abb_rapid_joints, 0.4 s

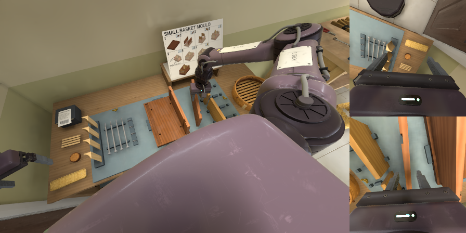R joints 77 71 -111 88 -57 -2 137, 414 -443 158, -1 1 -100, 51 86 0, 48. L joints -44 126 27 111 -60 15 137, 439 331 334, 0 0 -100, 0 100 0, 110. Torso joints 930. Base. Head -36 61. Camera 109 -40 823, 38 -28 -88, -59 -80 0
T_ROB_R: MoveAbsJ [77.4,71.3,-110.9,87.9,-57.1,-2.5,137.4], vmax, fine, tool0;
T_ROB_R: g_MoveTo 47.8;
T_ROB_L: MoveAbsJ [-44.4,126.1,27.3,111.5,-59.6,15.1,137.4], vmax, fine, tool0;
T_ROB_L: g_MoveTo 110.0;
Set_torso [930.4];
Set_base [0.0,0.0,0.0];
Set_head [-36.4,61.4];

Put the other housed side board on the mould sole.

T_ROB_R: MoveAbsJ [72.6,63.9,-112.6,76.3,-50.8,1.1,135.2], vmax, fine, tool0;
T_ROB_L: MoveAbsJ [-44.1,125.9,27.2,111.8,-59.8,15.0,137.5], vmax, fine, tool0;
